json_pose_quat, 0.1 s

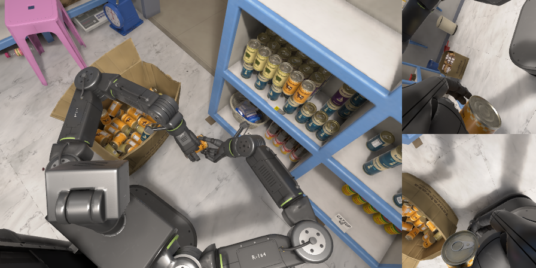R 419 -20 569, -20 96 -20, -8 -22 -97, 47, tips 12 9 104, 20 68 105, 6 69 105, -8 35 48, -18 34 44. L 374 1 573, 33 -5 -94, 37 92 8, 69, tips 13 2 105, 20 -80 105, 6 -79 105, -8 -34 55, -19 -33 49. Base. Camera 87 -184 1364, 40 21 -89, 58 -81 7
{"right": {"position": [0.419, -0.020, 0.569], "rotation": [0.623, -0.775, -0.029, 0.104], "gripper": 0.047, "thumb": [0.012, 0.009, 0.104], "index": [0.020, 0.068, 0.105], "middle": [0.006, 0.069, 0.105], "ring": [-0.008, 0.035, 0.048], "little": [-0.018, 0.034, 0.044]}, "left": {"position": [0.374, 0.001, 0.573], "rotation": [0.167, 0.194, 0.967, 0.006], "gripper": 0.069, "thumb": [0.013, 0.002, 0.105], "index": [0.020, -0.080, 0.105], "middle": [0.006, -0.079, 0.105], "ring": [-0.008, -0.034, 0.055], "little": [-0.019, -0.033, 0.049]}, "base": [0.000, 0.000, 0.000]}

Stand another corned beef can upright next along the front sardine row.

{"right": {"rotation": [0.624, -0.774, -0.029, 0.104], "gripper": 0.032, "thumb": [0.016, 0.044, 0.095], "index": [0.019, 0.048, 0.101], "middle": [0.005, 0.050, 0.100], "ring": [-0.008, 0.035, 0.047]}, "left": {"position": [0.373, 0.002, 0.576], "gripper": 0.068, "thumb": [0.013, 0.002, 0.104], "index": [0.020, -0.081, 0.105], "little": [-0.018, -0.033, 0.049]}}
